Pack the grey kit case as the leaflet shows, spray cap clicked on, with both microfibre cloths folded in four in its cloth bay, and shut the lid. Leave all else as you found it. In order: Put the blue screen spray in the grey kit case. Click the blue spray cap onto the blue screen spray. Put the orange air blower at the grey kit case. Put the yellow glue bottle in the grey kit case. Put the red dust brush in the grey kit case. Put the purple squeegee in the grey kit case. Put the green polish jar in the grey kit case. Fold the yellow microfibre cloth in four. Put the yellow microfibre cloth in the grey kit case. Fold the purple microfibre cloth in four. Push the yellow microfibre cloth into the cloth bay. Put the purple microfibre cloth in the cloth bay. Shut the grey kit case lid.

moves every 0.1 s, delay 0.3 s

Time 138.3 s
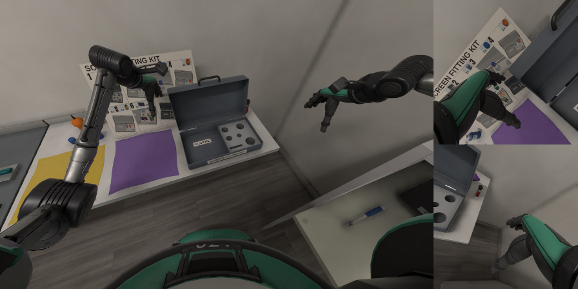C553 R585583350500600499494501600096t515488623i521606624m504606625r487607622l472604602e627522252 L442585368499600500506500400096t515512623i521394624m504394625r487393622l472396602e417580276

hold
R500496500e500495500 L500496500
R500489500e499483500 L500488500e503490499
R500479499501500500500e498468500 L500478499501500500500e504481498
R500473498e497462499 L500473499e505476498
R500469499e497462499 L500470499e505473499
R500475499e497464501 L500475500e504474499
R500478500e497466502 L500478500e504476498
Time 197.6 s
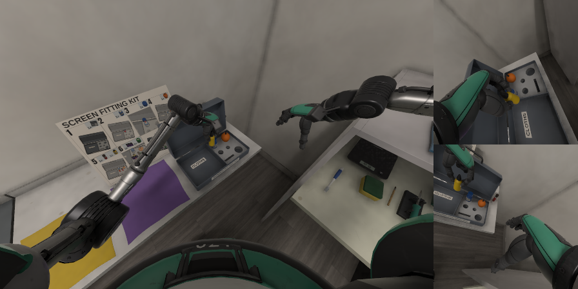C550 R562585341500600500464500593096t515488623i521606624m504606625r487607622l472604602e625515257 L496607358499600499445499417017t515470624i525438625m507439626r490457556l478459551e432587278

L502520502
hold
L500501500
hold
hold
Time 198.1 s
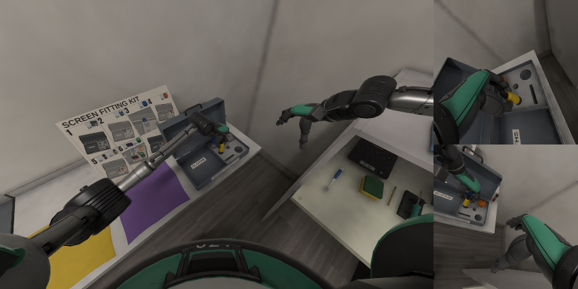C550 R562585341500600500464500593096t515488623i521606624m504606625r487607622l472604602e626515257 L504625363500600499445499416017t515470624i525438625m507439626r490457556l478459551e433584282

L499501500
L499503501501500500500
L499505501502500500500
L499506501502500500500
L499506500502500500500
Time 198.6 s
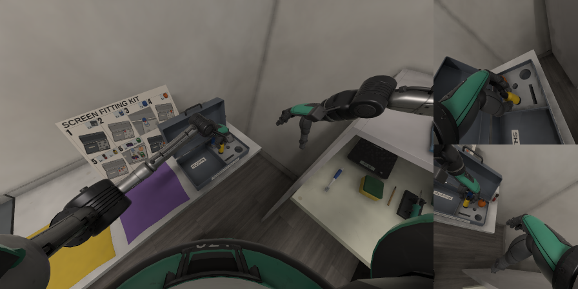C550 R562585341500600500464500593096t515488623i521606624m504606625r487607622l472604602e626515257 L504626363500600500445500416017t515470624i525438625m507439626r490457556l478459551e433584281

L499505500502500500500
L499505500t504480493i497511496m499510495
L500506500501500500500
L500506500
L500505500
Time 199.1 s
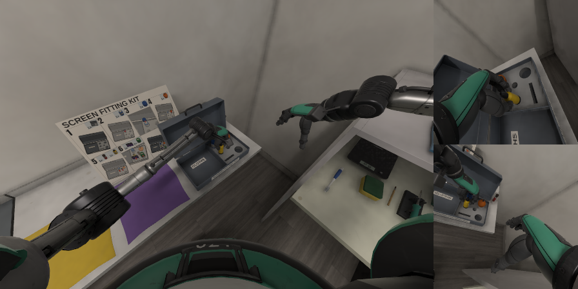C550 R562585341500600500464500593096t515488623i521606624m504606625r487607622l472604602e626515257 L503629364500600503445503416017t515470624i525438625m507439626r490457556l478459551e433585280

L500505500
L500505500
L500505500t501480494m500508496
L500505501
L500506500
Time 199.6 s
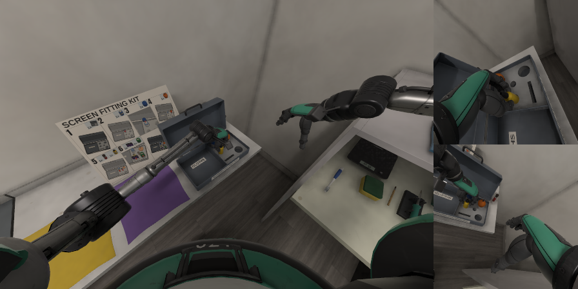C550 R562585341500600500464500593096t515488623i521606624m504606625r487607622l472604602e625515257 L503632364500600504445503416017t517470624i523438625m506440625r490457556l478459551e433586279

L500505500
L500505500
L500505500
L500504500
Lt500480494m500508497
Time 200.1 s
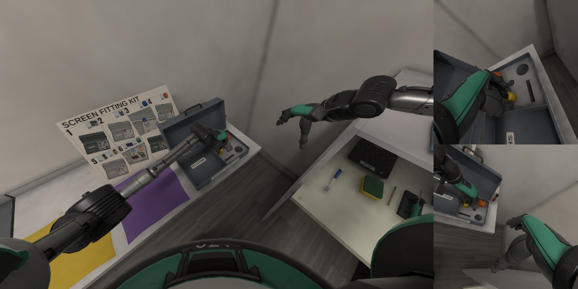C550 R562585341500600500464500593096t515488623i521606624m504606625r487607622l472604602e625515257 L503635364500600504445503417017t517471624i523438625m506440625r490457556l478459551e434586279

L500500500
hold
L500500500
hold
hold
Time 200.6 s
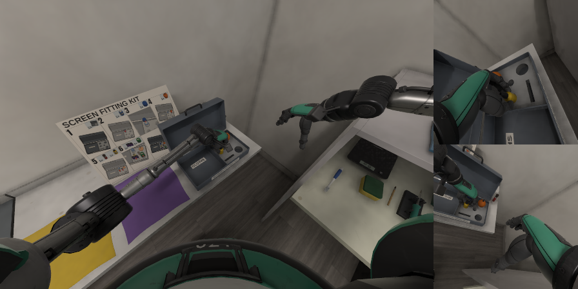C550 R562585341500600500464500593096t515488623i521606624m504606625r487607622l472604602e626515257 L503635364500600504445503417017t516470624i523438625m507440625r490457556l478459551e434586279

hold
Lt500490497i499505498m500504498
Lt501500500i500501500m500501500
Lt500501500i500499500m500499500
Lt500501500i500499500m500498500
Lt500501500i500498500m500498500
Lt500502500i500497500m500497500
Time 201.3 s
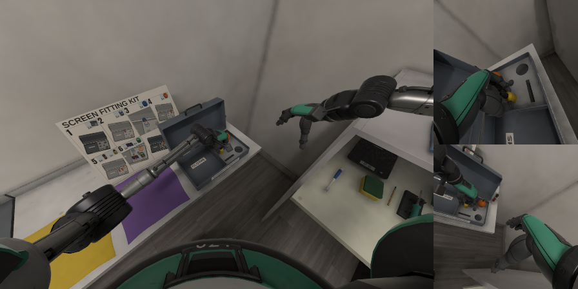C550 R562585341500600500464500593096t515488623i521606624m504606625r487607622l472604602e625515257 L503635364500600504445503416019t516472625i524437625m507439626r490457556l478459551e434586279

Lt500503500i500497500m500497500
Lt500502500i500499500
hold
hold
R496500497500499500500 L499492500
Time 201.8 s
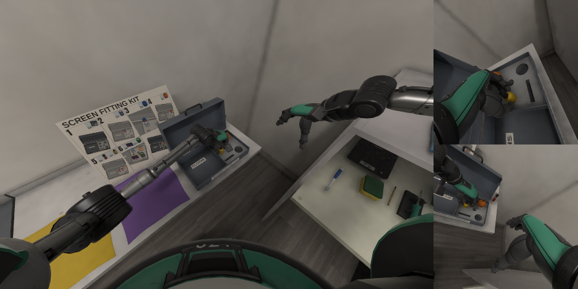C550 R562585341500600500464500593096t515488623i521606624m504606625r487607622l472604602e625515257 L503635364500600504445503416027t516475625i524433625m507434626r490457556l478459551e434586279

R490500492500496500500 L499477500
R486499489500494500500 L497460498m500499500r500500501l500500501
R485499488500494500500 L493446496t500499500m500498500r500502503l500500503
R488499491500495500500 L482445490i500499500r500501503l500501503
L467453483499498500500r500502506l501502505
R498500499 L454471475498496500500l500501503
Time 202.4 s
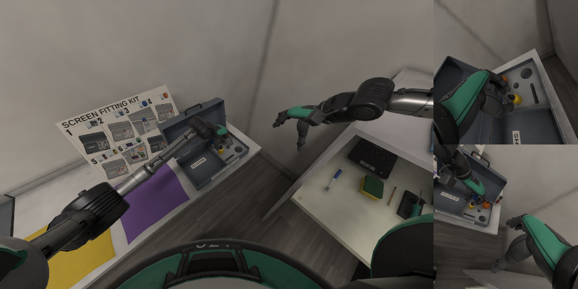C550 R558585338500600500459500591096t515488623i521606624m504606625r487607622l472604602e625515257 L502624363500600504445504416027t516475625i524434625m507434626r490457557l478459552e432585280

L445488470498495500500r500500503l500500503
L441499468498495500500r500500502l500500502
L440503468498495501500r500500502
L440504468498495500500l501500501
L440504468498494500500r500500502l501500501
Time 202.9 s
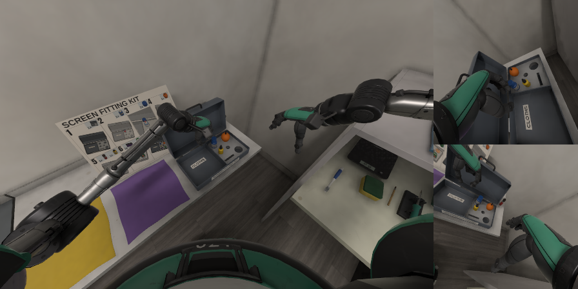C550 R556585336500600499456500590096t515488623i521606624m504606625r487607622l472604602e625515257 L483608353500600504450503413027t516474625i524433625m507432626r490459563l478460557e416584274

L440503468498494500500
L440503468497494500500e454463453
L447503471498495500500
L458503477498496500500
L474502485
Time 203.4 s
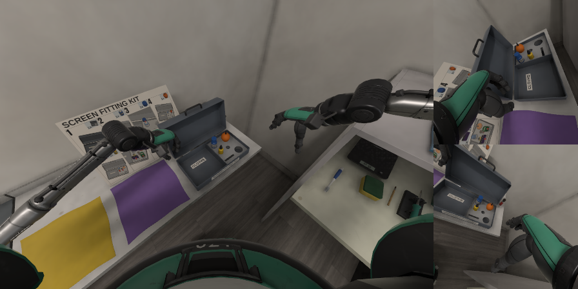C550 R556585337500600499456500590096t515488623i521606624m504606625r487607622l472604602e625515257 L453609336500600502458502409027t516474625i524433625m507432626r490459566l479460559e393578251

hold
hold
hold
L499500500
hold
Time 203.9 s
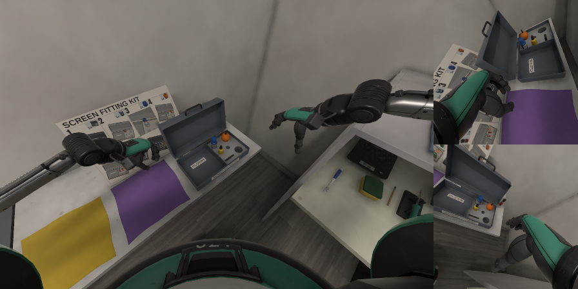C550 R556585337500600500456500590096t515488623i521606624m504606625r487607622l472604602e625514257 L438610328501600500462500407027t516474625i524433625m507432626r490459566l479460559e379562237

B500500505
B500500514
B500500525
B500500535
B500500545
